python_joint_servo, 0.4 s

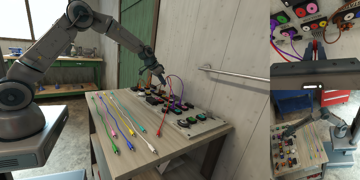R joints -21 34 -7 82 -17 27 30, 751 156 133, 63 -2 -78, 2 100 -1, 12. Torso joints 387. Base. Camera 386 -521 318, 24 92 -31, 97 -23 7
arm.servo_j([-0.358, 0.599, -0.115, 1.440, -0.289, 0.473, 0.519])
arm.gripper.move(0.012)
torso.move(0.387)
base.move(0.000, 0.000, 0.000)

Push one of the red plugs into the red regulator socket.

arm.servo_j([-0.340, 0.717, -0.117, 1.377, -0.285, 0.412, 0.521])
arm.gripper.move(0.000)
